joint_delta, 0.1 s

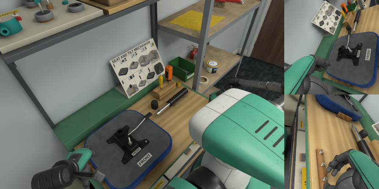R joints 75 108 -99 96 136 -55 -91, 297 -509 63, -2 0 -100, 58 81 -1, 22, tips 15 28 124, 24 65 125, 6 65 125, -10 40 66, -21 39 59. L joints 95 96 -50 116 121 -89 -16, 343 338 418, 1 0 -100, -70 71 -1, 96, tips 15 12 123, 21 -106 124, 4 -106 125, -13 -107 122, -28 -104 102. Torso joints 272. Base. Camera -8 368 1027, 55 -46 -69, -69 -72 -8

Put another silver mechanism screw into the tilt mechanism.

R497487481490511517483501t500500500i499500500m500500500r500500500l500500500 B500500500
